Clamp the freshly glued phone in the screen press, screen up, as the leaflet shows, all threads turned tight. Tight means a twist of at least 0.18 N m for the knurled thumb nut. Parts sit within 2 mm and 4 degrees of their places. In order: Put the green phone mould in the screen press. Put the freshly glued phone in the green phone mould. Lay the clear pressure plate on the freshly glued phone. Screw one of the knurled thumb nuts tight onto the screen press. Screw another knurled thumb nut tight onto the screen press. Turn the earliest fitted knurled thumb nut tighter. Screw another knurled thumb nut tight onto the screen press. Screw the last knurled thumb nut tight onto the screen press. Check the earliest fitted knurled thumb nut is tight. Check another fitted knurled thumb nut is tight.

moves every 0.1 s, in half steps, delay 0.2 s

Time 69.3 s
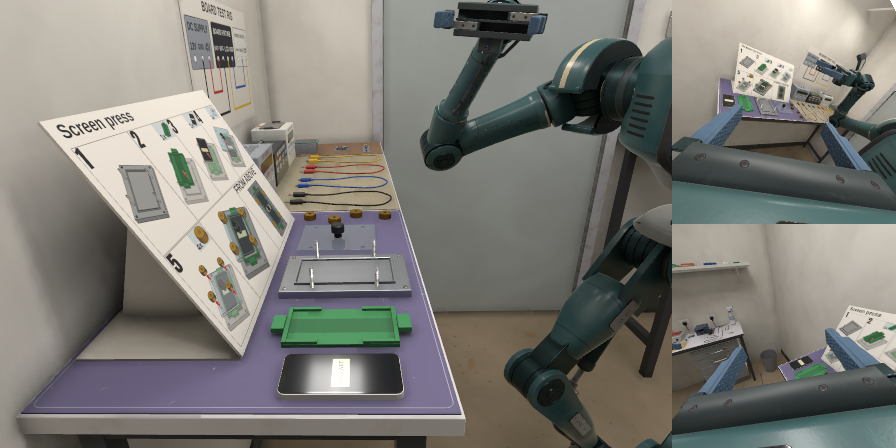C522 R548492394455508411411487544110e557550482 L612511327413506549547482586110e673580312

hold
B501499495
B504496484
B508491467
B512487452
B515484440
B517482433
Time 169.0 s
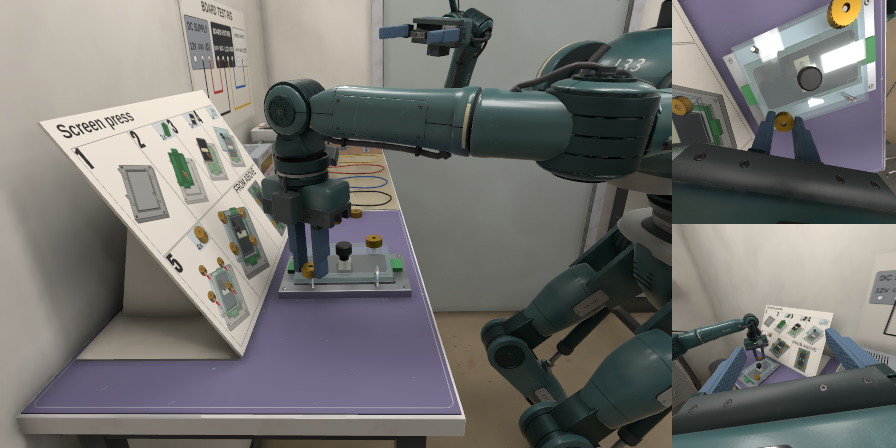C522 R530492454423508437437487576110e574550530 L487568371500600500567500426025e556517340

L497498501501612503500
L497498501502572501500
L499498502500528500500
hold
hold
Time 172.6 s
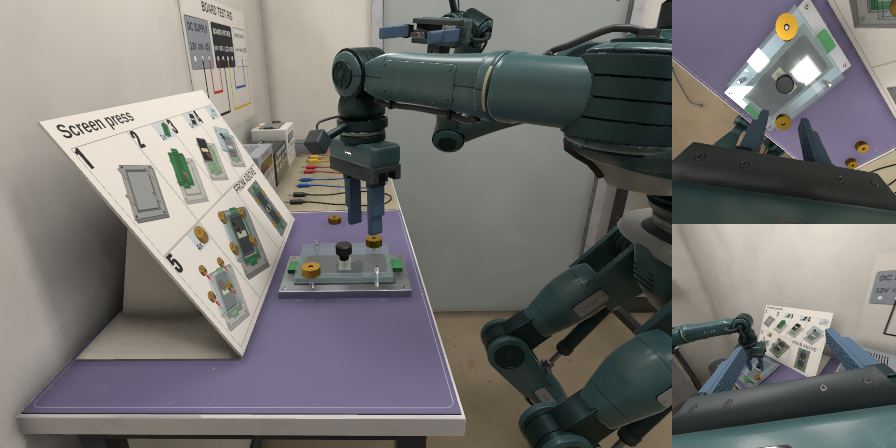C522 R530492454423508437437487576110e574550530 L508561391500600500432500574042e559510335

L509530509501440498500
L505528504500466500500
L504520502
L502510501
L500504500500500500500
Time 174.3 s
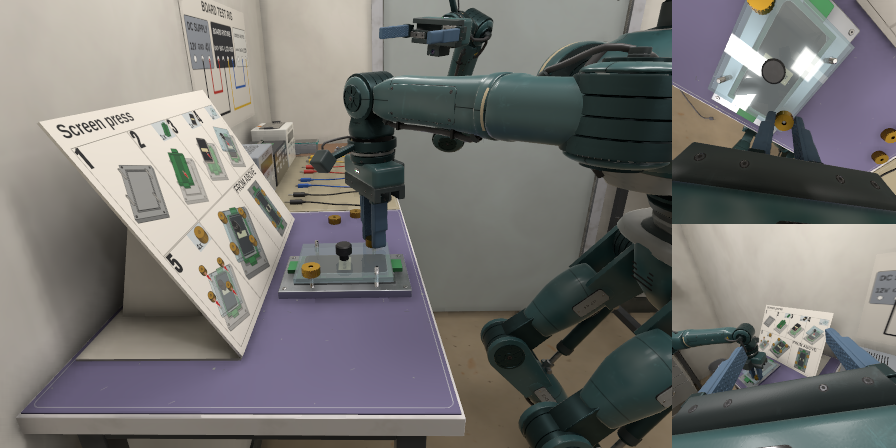C522 R530492454423508437437487576110e574550530 L511567393500600500484500599024e559514335

L499500502502606501500
L499500502502606501500
L499500502502608501500e500498500
L499500502502608501500
L499500502502608501500
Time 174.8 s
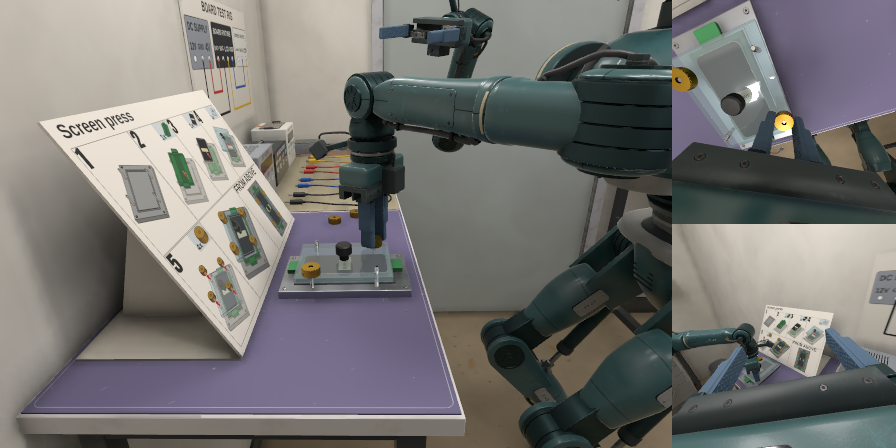C522 R530492454423508437437487576110e574550530 L511567393500600499573501568024e559515335

L499500502503606499500
L499500502503606499500
L499500502502608501500
L499500502502608501500
L499500502502606501500
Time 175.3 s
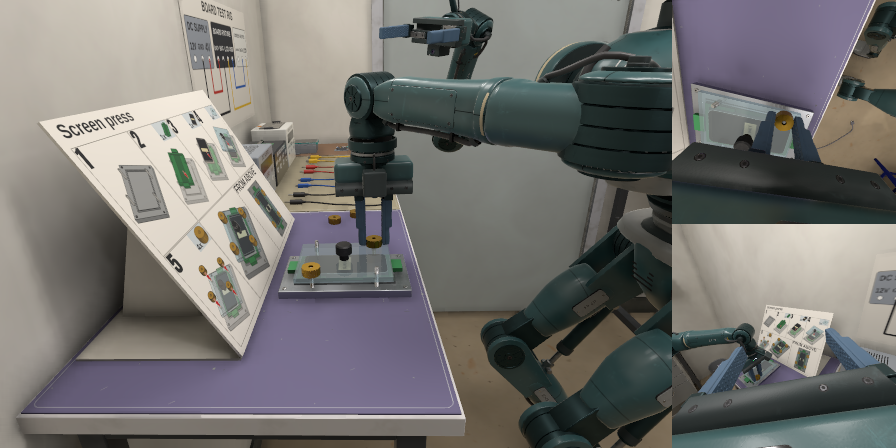C522 R530492454423508437437487576110e574550530 L511567393500600499597500478024e559515335

L499500502502608501500e500498500
L499500502502602501500
L499500502502566501500
hold
hold
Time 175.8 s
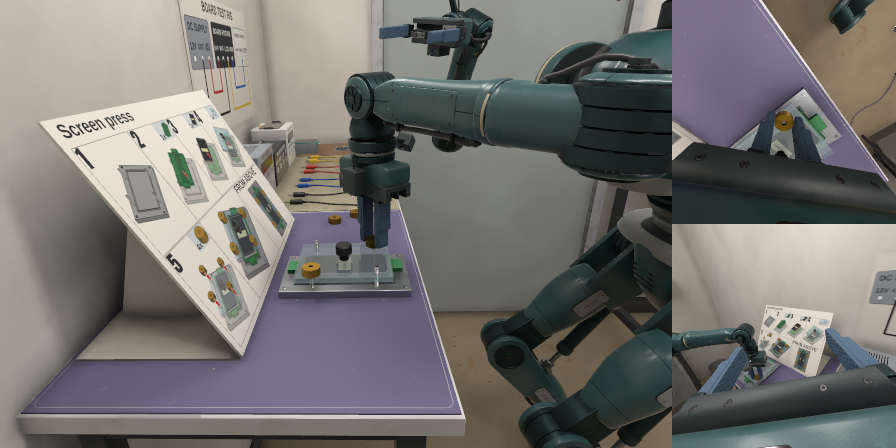C522 R530492454423508437437487576110e574550530 L511567393500600500548500412025e559516335

hold
L499500502500540500500
L499500502500580500500
L499500502502598501500
L499500502502600501500
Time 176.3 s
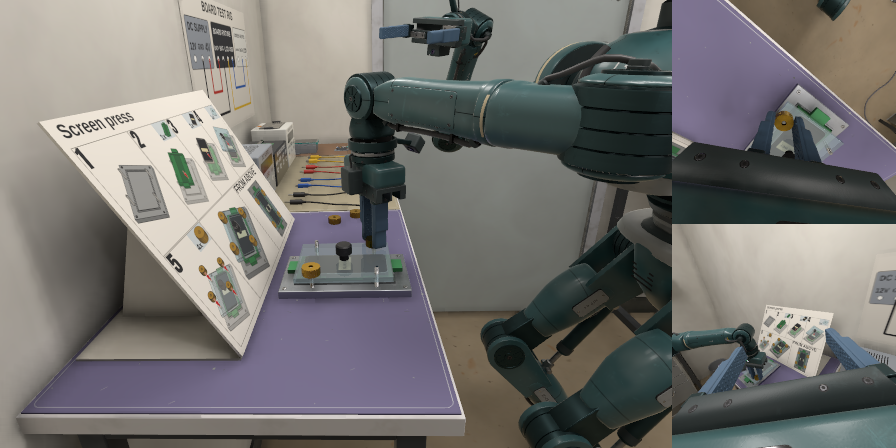C522 R530492454423508437437487576110e574550530 L511567393500600500521500402025e559516335

L502500501502602501500
L502500501500594500500
L502500501500560500500
Le499492502
hold
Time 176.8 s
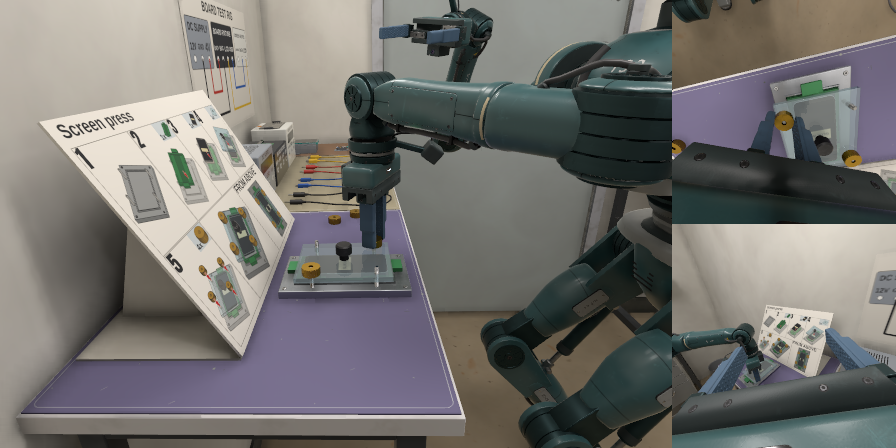C522 R530492454423508437437487576110e574550530 L511567393500600500445500416025e559517335

L499500502501502498500
hold
hold
L500500500502500501517
hold
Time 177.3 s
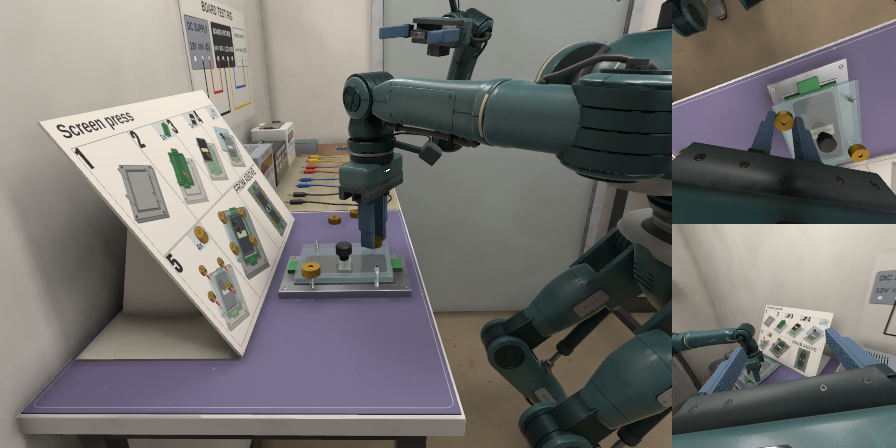C522 R530492454423508437437487576110e574550530 L511567393501600500443500418025e559516335

L500500500
hold
L500498500
L500494500500498500500
L501488503498494499500
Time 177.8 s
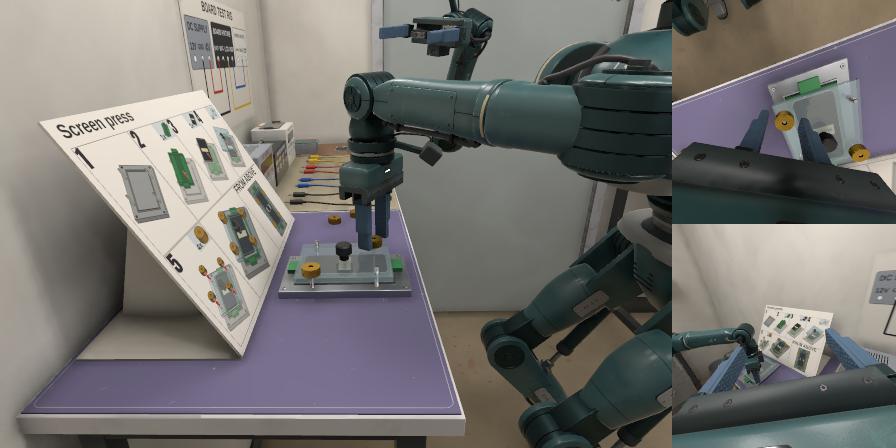C522 R530492454423508437437487576110e574550530 L511567393500600500443501418042e559516335

L502482510497482496500
L504478520496464494500
L506478529496442489500
L509482537496426485500
L510484545498418481500
